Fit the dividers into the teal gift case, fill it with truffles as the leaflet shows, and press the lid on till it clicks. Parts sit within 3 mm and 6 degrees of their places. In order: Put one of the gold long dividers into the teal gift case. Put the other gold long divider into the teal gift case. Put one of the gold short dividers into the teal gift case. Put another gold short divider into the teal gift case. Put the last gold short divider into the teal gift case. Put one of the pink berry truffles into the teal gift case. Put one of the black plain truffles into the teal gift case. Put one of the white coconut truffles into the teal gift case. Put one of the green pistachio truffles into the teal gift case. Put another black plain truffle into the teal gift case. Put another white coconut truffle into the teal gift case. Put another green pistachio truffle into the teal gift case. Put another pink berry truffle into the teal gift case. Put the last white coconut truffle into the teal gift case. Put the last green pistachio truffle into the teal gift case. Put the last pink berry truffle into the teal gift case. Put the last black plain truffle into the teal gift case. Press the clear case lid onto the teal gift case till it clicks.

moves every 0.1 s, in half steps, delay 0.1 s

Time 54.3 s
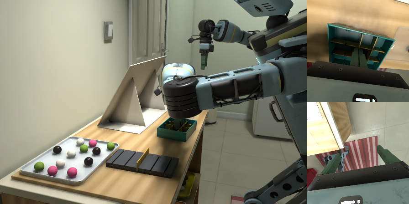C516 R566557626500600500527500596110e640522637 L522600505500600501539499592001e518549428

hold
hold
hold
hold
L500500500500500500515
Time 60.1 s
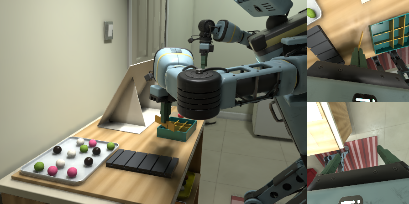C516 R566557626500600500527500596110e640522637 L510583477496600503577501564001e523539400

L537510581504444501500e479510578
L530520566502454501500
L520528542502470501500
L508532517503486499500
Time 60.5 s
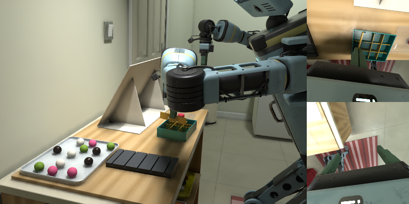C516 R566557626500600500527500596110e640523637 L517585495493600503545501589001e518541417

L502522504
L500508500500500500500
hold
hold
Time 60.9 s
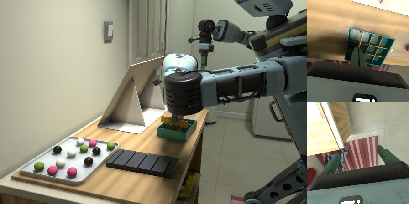C516 R566557626500600500527500596110e640522637 L518590497493600503539500592001e518543419

hold
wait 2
L502502501
L503504499
L503506499
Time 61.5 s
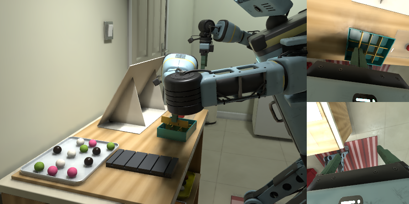C516 R566557626500600500527500596110e640523637 L519590497493600503539500592001e518544419

L503508499
L503506499
L504506498
L503506499499500497500
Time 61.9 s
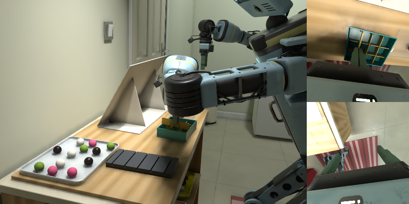C516 R566557626500600500527500596110e640523637 L519591497493600503539500592001e518544419

L501506498497500493500
L500508500496500492500
L500510500497500493500
L499510502497500493500
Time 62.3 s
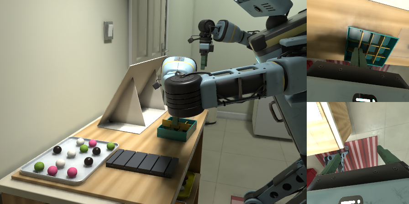C516 R566557626500600500527500596110e640523637 L519593497497600501539500592001e518545420

L499510502
L499510502
L500512500
L500512500
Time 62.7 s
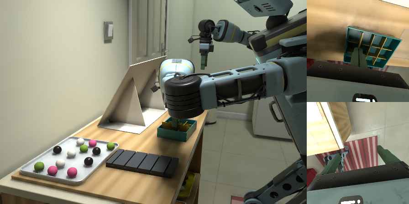C516 R566557626500600500527500596110e640523637 L519595497500600500539500592001e518546420

L500512500
L500512500
L500512500
L500510500
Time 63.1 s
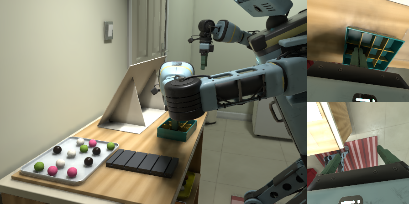C516 R566557626500600500527500596110e640523637 L519598497500600500539500592001e519548420

L500510500
L500512500
L500512500
L500500500
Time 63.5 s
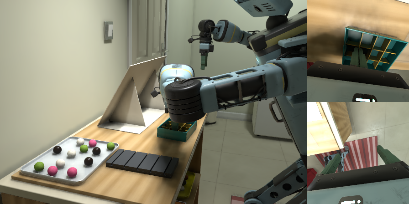C516 R566557626500600500527500596110e640522637 L519600497500600500539500592001e519549420

hold
hold
hold
hold
hold
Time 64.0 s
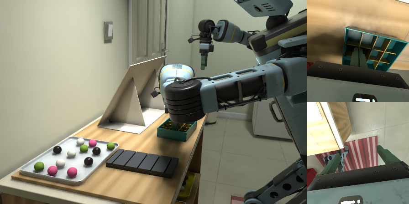C516 R566557626500600500527500596110e640523637 L519600497500600500539500592001e519549420

L500500500500500500515
hold
hold
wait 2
L500486500
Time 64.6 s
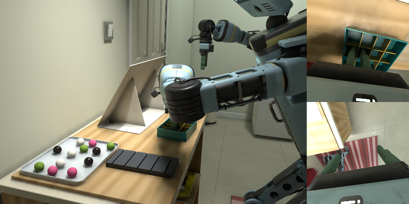C516 R566557626500600500527500596110e640523637 L519600497500600500539500592016e519549420

L500466500
L497436493
L495412487
L489410463
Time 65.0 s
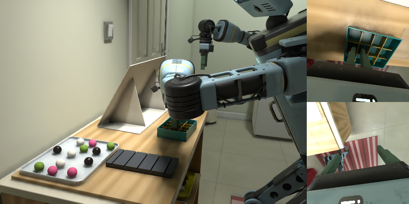C516 R566557626500600500527500596110e640523637 L519592496500600500539500592016e518546420

L484426438
L482450437
L485470454e509478458
L492488476
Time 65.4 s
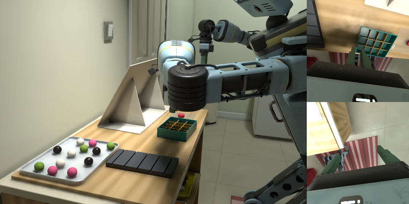C516 R566557626500600500527500596110e640523637 L516576486500600501539500592016e519538411

L498496492
hold
hold
hold
B500503493
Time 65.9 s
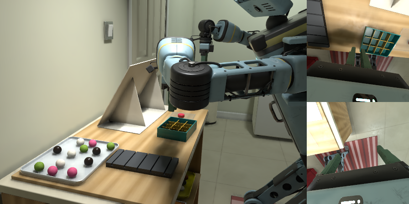C516 R566557626500600500527500596110e640522637 L515574482500600500539500592016e520536407

B500508480
B501515464
B502521449
B502525439
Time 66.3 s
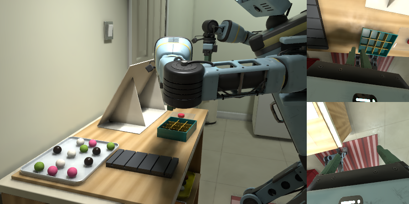C516 R573557627500600500532500595110e647522633 L514574486500600500545500590016e514536411

B502528434
B503528432
B503527435
B502523443
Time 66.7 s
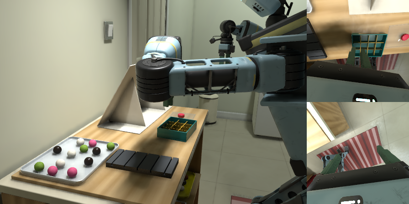C516 R597557624500600500550500587110e671523616 L512574498500600500561500579016e497536425

B501518455
B501512470
B500505486
hold
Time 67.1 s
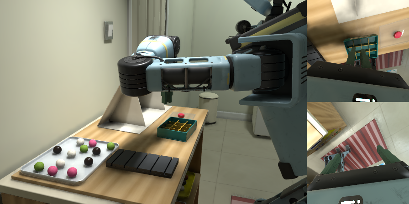C516 R613557620500600500562500579110e685523602 L511574507500600500572500570016e486536437

hold
hold
hold
L490502486500498500500
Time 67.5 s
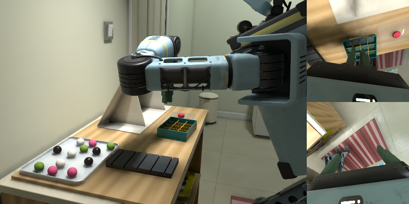C516 R614557620500600500562500578110e686522601 L511574508500600500572500569016e486536437

L479504471500496500500
L459510453500492500500
L439514440500488500517
L424516434500484500500
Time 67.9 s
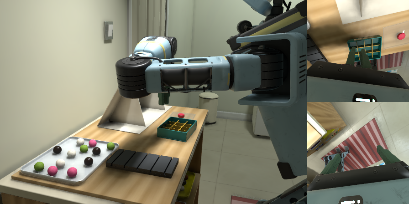C516 R614557620500600500562500578110e686522601 L506575502500600500570500572016e486537430

L417516434500484500500
L413516439500484500500
L409516441500484500500e513494439
L409516446499484502500e511490452
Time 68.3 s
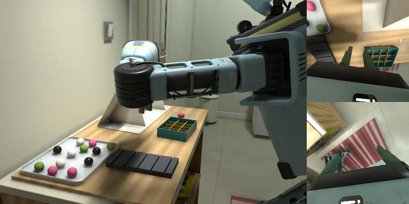C516 R614557620500600500562500578110e686522601 L489579488500600501561499579033e487538412

L408516447499484502500
L407516449500486500500
L404514452500486500500
L408514455499486502500
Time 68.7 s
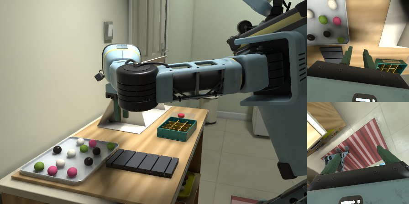C516 R614557620500600500562500578110e686523601 L468582477501600501551499586033e490537403

L414518459499486502500
L432526469499488502500
L453534480499490502500
L475538490
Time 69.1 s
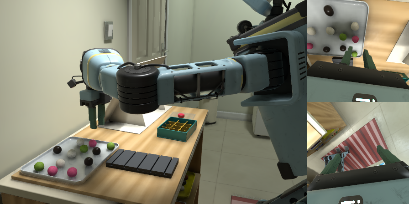C516 R614557620500600500562500578110e686523601 L450586468501600500542500591033e490538402

L492534497500498500500
L500520500
hold
L500502500
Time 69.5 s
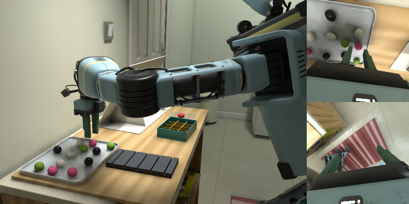C516 R614557620500600500562500578110e686523601 L447593466501600500540500592033e490540403

hold
hold
hold
L499512502
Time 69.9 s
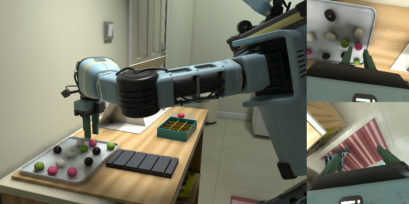C516 R614557620500600500562500578110e686523601 L447593466500600500540500592033e490540403

L499524502e499498502
L499530502e502504501
L499526502e502508501
L500520500
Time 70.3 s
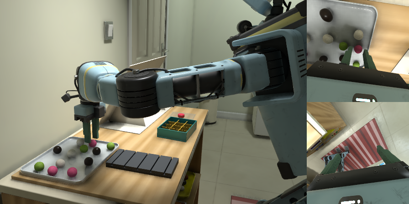C516 R614557620500600500562500578110e686522601 L447598467500600500540500592033e490541404

hold
hold
L500500500502498501487
hold
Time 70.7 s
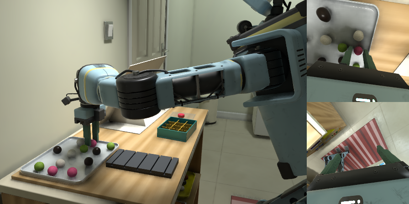C516 R614557620500600500562500578110e686522601 L446600467500600500539500592033e490542404

L500500500500500500500
hold
L500498500
L500482500500500500495
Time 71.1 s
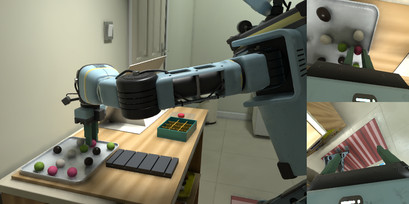C516 R614557620500600500562500578110e686522601 L447600467500600500539500592024e490542404

L502464501
L508440503
L517426507
L540444515
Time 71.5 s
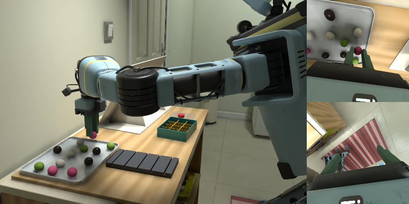C516 R614557620500600500562500578110e686523601 L448590467500600501539500592024e490539403

L564472526
L585492535
L598498540e499498502
L605500542
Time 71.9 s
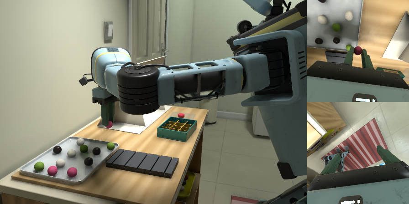C516 R614557620500600500562500578110e686522601 L463584473499600500539500592024e490538402

L603500543
L604500546
L601500547
L602500549
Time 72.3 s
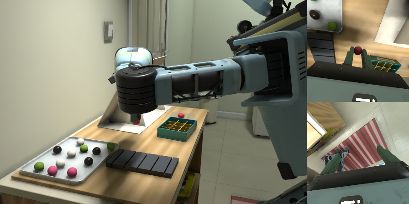C516 R614557620500600500562500578110e686523601 L486584483499600500539500592024e489539405

L601500551e487504561
L602500552
L600500553
L597500556
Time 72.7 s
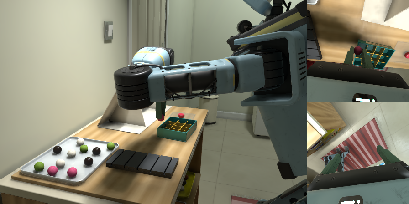C516 R614557620500600500562500578110e686522601 L508585494499600500539500592024e487540419

L593500558
L591500562
L583500563e513502598
L563500553
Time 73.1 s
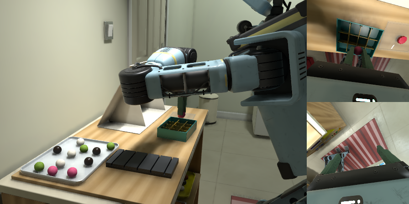C516 R614557620500600500562500578110e686523601 L528585507500600500539501592024e487544440

L540504537
L520518521
L509526508
L502518501
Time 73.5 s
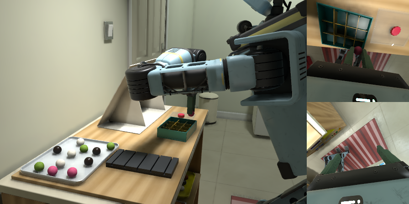C516 R614557620500600500562500578110e686522601 L536587514500600500539501592024e490544453

L500506500
hold
hold
hold
L499512502
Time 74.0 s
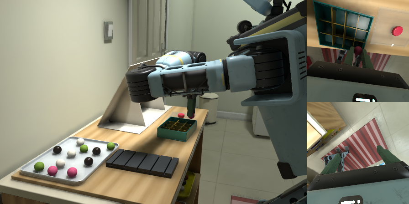C516 R614557620500600500562500578110e686522601 L536589514500600500539500592024e491546453

L499524502
L499528502501500498500
L499526502
L500516500
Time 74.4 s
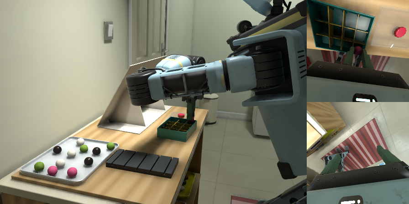C516 R614557620500600500562500578110e686522601 L536594515500600500539500592024e491548453

L500506500500500500510
L500502500500500500508
hold
L500500500
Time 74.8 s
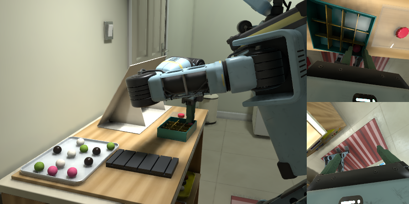C516 R614557620500600500562500578110e686522601 L536595514500600500539500592032e491549452

L500496500
L500484500
L497470498
L482460488
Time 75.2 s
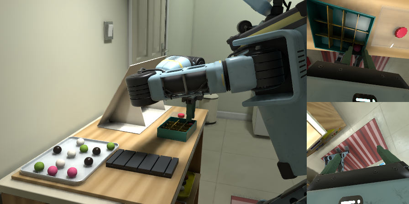C516 R614557620500600500562500578110e686522601 L536593514500600500539500592032e491549452

L465458474
L444472458
L427490444
L419500438e487484402
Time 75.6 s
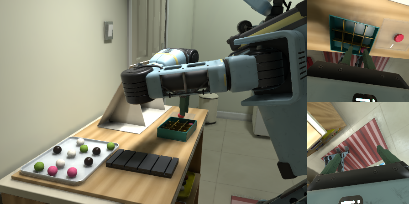C516 R614557620500600500562500578110e686522601 L526586507500600501539499592032e488544444

L416502436
L416500436
L417500437499500502500
L417500437
